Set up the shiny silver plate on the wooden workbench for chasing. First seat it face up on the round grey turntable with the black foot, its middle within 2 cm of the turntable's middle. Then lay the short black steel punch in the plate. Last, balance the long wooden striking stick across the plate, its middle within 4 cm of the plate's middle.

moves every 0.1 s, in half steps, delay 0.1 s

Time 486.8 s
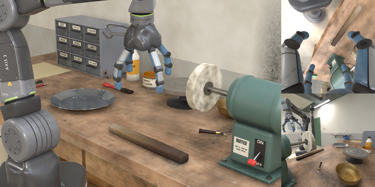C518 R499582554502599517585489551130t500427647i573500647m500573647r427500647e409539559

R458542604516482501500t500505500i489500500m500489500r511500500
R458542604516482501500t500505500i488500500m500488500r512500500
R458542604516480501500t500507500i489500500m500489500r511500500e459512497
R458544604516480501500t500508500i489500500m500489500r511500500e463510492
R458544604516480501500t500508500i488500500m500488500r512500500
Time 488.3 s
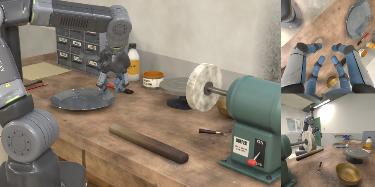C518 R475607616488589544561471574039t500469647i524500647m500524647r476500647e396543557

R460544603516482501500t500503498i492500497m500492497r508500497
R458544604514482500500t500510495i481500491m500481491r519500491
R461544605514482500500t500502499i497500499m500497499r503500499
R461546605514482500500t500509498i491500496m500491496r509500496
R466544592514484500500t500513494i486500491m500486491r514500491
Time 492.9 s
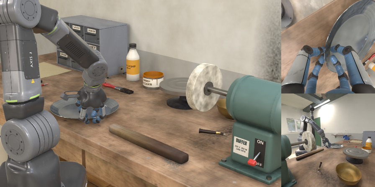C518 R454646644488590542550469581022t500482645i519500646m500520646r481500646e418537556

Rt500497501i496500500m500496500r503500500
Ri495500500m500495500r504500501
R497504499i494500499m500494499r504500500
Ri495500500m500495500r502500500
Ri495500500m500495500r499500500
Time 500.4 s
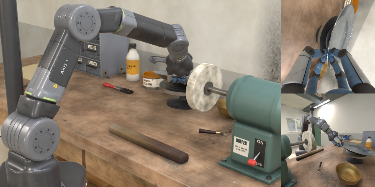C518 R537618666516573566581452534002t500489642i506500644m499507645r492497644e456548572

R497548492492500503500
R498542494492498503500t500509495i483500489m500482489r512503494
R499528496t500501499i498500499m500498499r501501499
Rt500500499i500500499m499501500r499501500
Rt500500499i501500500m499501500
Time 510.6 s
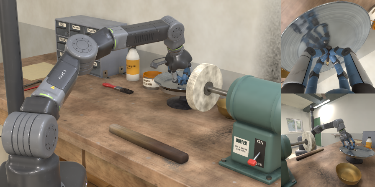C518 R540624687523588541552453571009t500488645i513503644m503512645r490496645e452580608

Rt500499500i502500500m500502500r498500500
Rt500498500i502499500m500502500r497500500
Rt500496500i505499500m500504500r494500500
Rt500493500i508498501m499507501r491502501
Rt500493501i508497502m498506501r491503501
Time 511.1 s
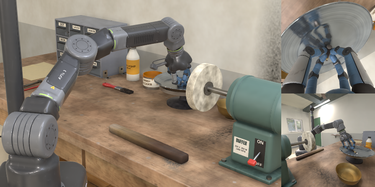C518 R540625687523588541552453571016t500484645i517503644m503516645r486496645e451580608

Rt500492501i505498502m498505501
Rt500493502i501498501m498503501r496502501
Rt500493503
R500500500t500493503
R500498500t500493503
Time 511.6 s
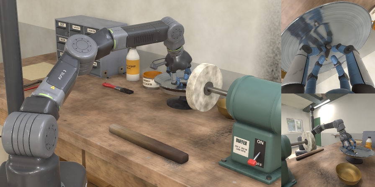C518 R540625687523588541552453571026t500480645i523500646m500522647r478500646e451580608

R500496500t500492503
R502496499
hold
Rt500495502
hold
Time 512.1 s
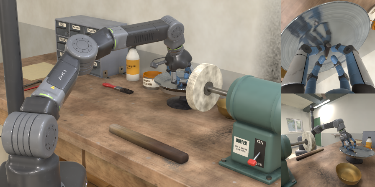C518 R540624687523588541552453571030t500475647i522500646m500522647r478500646e452580608

Rt500497502
hold
R499498498
R498480494503500498500t500498501
R496462488505500497500
R498462489507500495500t500501499e484466484
Rt500503498e495466482
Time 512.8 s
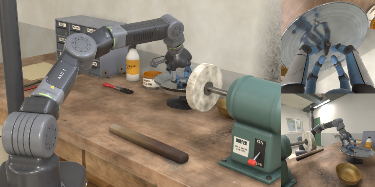C518 R540621686524587542552452571032t500474648i522500646m500522647r478500646e451578607

Re504472481
Rt500502499e510476479
R497496499t500499500i502500500m500502500r498500500e511476480
R492482488502498499500t500494500i507500500m500508500r493500500e496464476
R484464470504496495500t500488500i513500500m500513500r487500500
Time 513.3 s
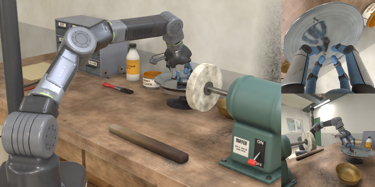C518 R540618685525586544551450570031t500476647i523500646m500523647r477500646e451571603

R470456446503492493500t500484500i516500500m500517500r483500500
R453462421500488493500t500483500i518500500m500518500r481500500
R439472401497484492500t500482500i519500500m500519500r481500500
R431480390495482493500t500487500i514500500m500514500r486500500
R431488382493482493500i509500500
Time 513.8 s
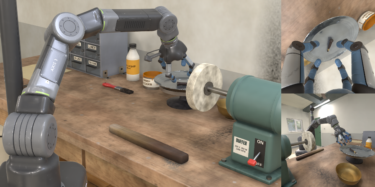C518 R534611674526585546545447572074t500455647i544500646m500544647r455500647e441558595

R433494381491482494500e449418384
R437500378489480495500e457428379
R444506376489480495500
R451512383489482495500e479452381
R461516394489484495500e489464389
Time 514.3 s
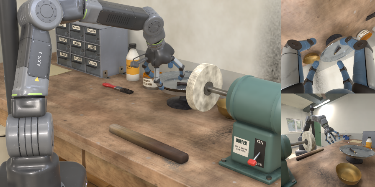C518 R519610648524586546530449580089t500447647i553500646m500552647r447500647e428540567

R468518405491486497500e508472385
R479516427493488497500e517480401
R486512449494492499500e515490431
R493512468e508496463
R494510477496498501500e496498488
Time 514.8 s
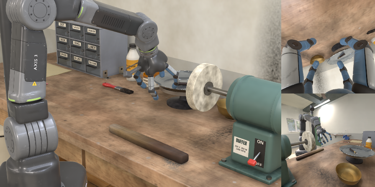C518 R514613632523587544522452585089t500447647i553500646m500553647r447500647e430536549

R495510479e485500503
R495508479497498499500
R495506479497496499500
R495504479
R495504479
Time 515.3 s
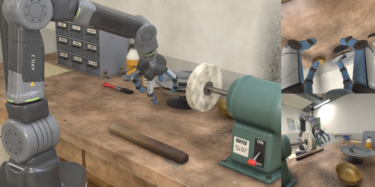C518 R513614627522588542520454586089t500447647i553500646m500553647r447500647e426536551

R495504479499496498500
R496506481e475504517
R496506481497496499500e478504518
R495510472497496499500e475504520
R492518442494492499500e457510532
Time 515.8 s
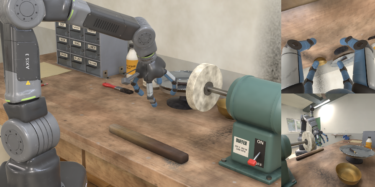C518 R512615624522588542518454587089t500447647i553500646m500553647r447500647e422537553

R487530411492488498500e444514541
R486540388489486495500e445514536
R484544378489484495500e456512521
R484544375489482495500e468506507
R484544378488484496500e478504500
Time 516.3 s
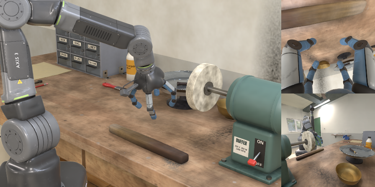C518 R510621607521590539511459590089t500447647i553500646m500553647r447500647e413539559

R484540389488484496500e486502497
R488534409491488497500e493500497
R492522440
hold
hold
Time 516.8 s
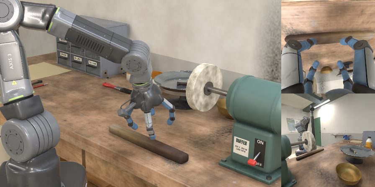C518 R507629586519592535501464593089t500447647i553500646m500553647r447500647e410539559

hold
hold
R500502500497498502500
R504510502491498511500e527494501
R509518506484498519500e557490497
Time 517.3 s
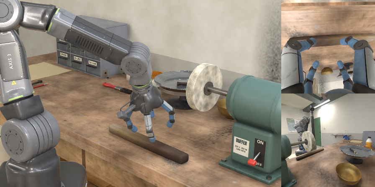C518 R507629584519592534500466594089t500447647i553500646m500553647r447500647e410539559

R513526508479498526500e580488489
R513530508476498529500e594486471
R512532506479498526500e598486452
R511526505485498520500e588490434
R509514503489498512500e559496462
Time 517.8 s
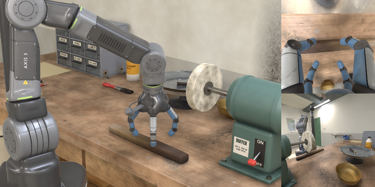C518 R509636585500598519504481598089t500447647i553500646m500553647r447500647e428537553

R508512504492498510500e531506520
R506522505494498509500e513514569
R502538503498500508500e513518579
R501544502502500506500
R500544500503500505500
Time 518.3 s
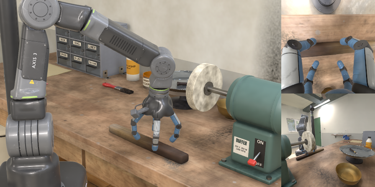C518 R510641586493598516504484599089t500447647i553500646m500553647r447500647e433539561

R500534500
R500522500
hold
Rt500501500i499500500m500499500r501500500
Rt500505500i495500500m500495500r505500500
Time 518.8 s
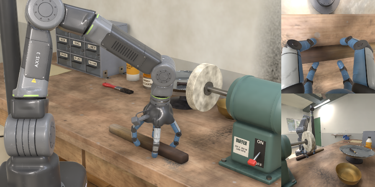C518 R510645586492598516504484599088t500448646i553500646m500552647r447500647e435540565

hold
Ri495500500m500495500r505500500
Rt500505500i495500500m500495500r505500500
Ri495500500m500495500r505500500
Rt500505500i495500500m500495500r505500500
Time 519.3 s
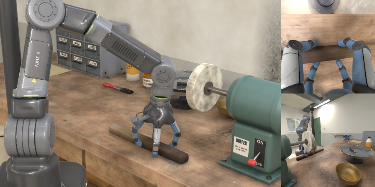C518 R510645586492598516504484599077t500453646i546500646m500545647r455500647e435540566

Rt500505500i495500500m500495500r505500500
Ri495500500m500494500r505500500
Rt500504500i495500500m500494500r505500500
Rt500504500i501500500m500499500r501500500
Rt500504500i501500500
Rt500504500m500501499r499500500
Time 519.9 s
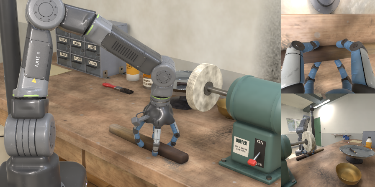C518 R510645586492598517504483599066t500459646i542499647m500541647r459500647e435540565

Ri493501499m500491498r507500499
Rt500508498i484501496m500482495r517500495
Rt500514496i477500493m501475492r524499492
Rt500515495i478501493
Ri482505494m505482495r518495494
Ri485508495m507484495r517492494
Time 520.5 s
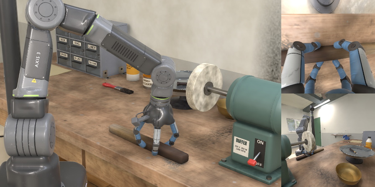C518 R510645586492598517504483598056t500461646i535495645m496534645r465504645e435540565

R500494500r518491494
R500482500i486509495m508484495r518490494e491498497
R498468501501500502500e486498497
R497458502502500503500i485510495r518488493e481498501
R495446506505500504500e479500505
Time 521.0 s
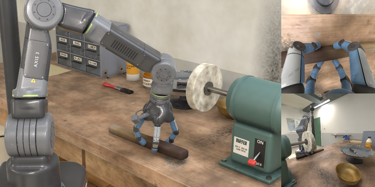C518 R510642586491598518505482598055t500462646i534496645m496533645r466504645e433540565

R491436511507500507500i486511496m509484495r517486494e476500507
R489432512508500509500e476502511
R489436512508500509500i486512495m510485494r517484493e481502508
R491450508e488500504
R493470505505498504500i486514494m511485494e494500499
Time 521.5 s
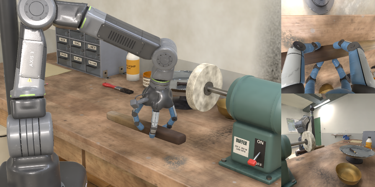C518 R508630588487597522506478597055t500462646i534496645m496533646r466504645e429540566

Re499500498
Ri486515494m512485494
R500498500
Ri486516494m513485494
R502496506501502502500
R502482528501508502500m514485494
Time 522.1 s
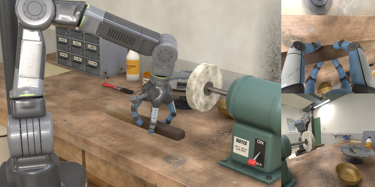C518 R507628589486596524505477597055t500462646i534496645m496533646r466504645e429540566

R503466557501514502500
R504448587503520501500m515485494e490504510
R507438609503524501500e497500502
R509432622506528501500e504500502
R511434629504530502500e510506515
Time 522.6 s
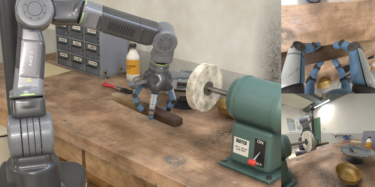C518 R509619605489596526518476595055t500462646i534496645m496533646r466504645e428541569

R519440630506534501500e516516537
R530448632507534503500e520528561
R540460632507536503500e527542581
R548470632507538503500e536552587
R557480631506538501500
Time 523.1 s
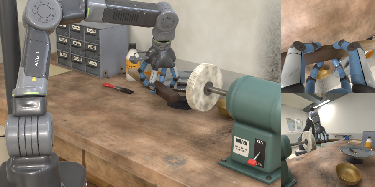C518 R514609629495595530538474589055t500462646i534496645m496533646r466504645e431545577

R564488631506538501500
R571496628506540501500
R575500626507540503500
R575502623508540502500
R572506618507536500500t499513496m515484493r517484494
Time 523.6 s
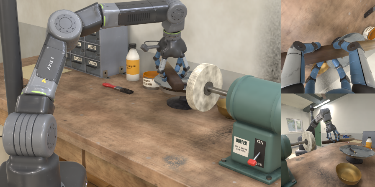C518 R527607655502594533561473574055t500462646i534496645m496533646r466504645e442558594

R560516602506530501500
R548526581503522501500
R537534560
R527538547
R521540534502502499500
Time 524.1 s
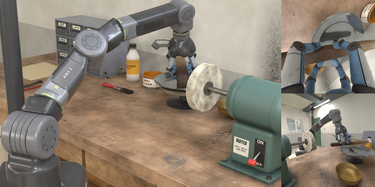C518 R538612673507594534573472562055t500462646i534496645m496533646r466504645e460575601

R515538526
R509534516
R504530509500500500500t499510497i489511496m511489496r512489496
R502520503t500503499i497503499m503497499r504497499
Rt500499500i501500500m500501500r499500500
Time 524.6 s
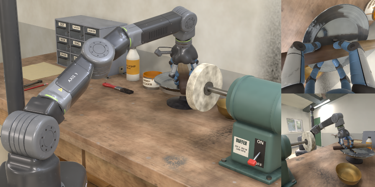C518 R540619677507594533574472562055t500462646i534496645m497533646r466505645e465581602

Rt500498500i502500500m499502500r499499500
Rt500498500i503500500m499503500r498498500
Rt500497500i503500500m500503500r498498500
Rt500493500i509501500m501509500r492497500
Rt500488501i514503501m502514501r485496501
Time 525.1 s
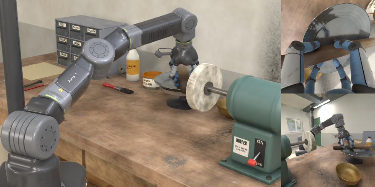C518 R541620677507594534574472562062t500458646i537496645m496536646r462504646e465581602

Rt500491501i511503501m503512501r488497501
Rt500497501i507503501
Rt500501500r498499500
Rm501502500
Rr500499500
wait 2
R498480487503498498500
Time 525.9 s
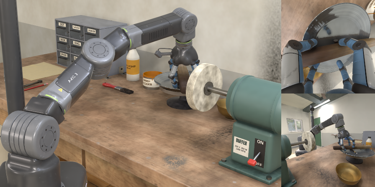C518 R541620677508594534574472562083t500450647i550500647m500550647r450500647e465581602

R498462472505496497500
R495442457509494496500
R494438449512494496500
R488432433517492493500
R483432419522492490500
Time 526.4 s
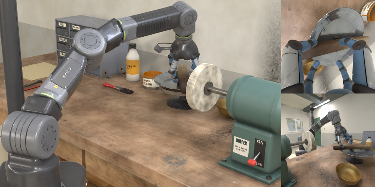C518 R540610670509591540571466562084t500450647i550500647m500550647r450500647e457571600

R473428402527490486500
R469428392530490487500
R469432392530490487500
R475442403525490487500e440424417
R481462433516494491500
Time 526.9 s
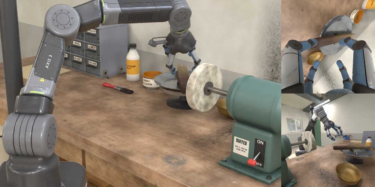C518 R535596652513581557563449558084t500450647i550500647m500550647r450500647e442553588

R489480464
hold
hold
hold
hold
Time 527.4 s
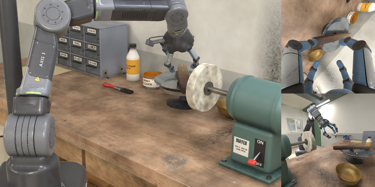C518 R533592646515578561560444557084t500450647i550500647m500550647r450500647e437547581

R500500500
hold
hold
hold
hold
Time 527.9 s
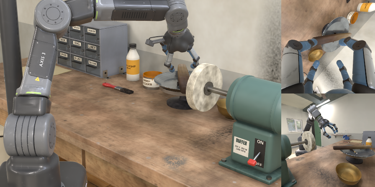C518 R533592646515578561560444557084t500450647i550500647m500550647r450500647e437547581

done
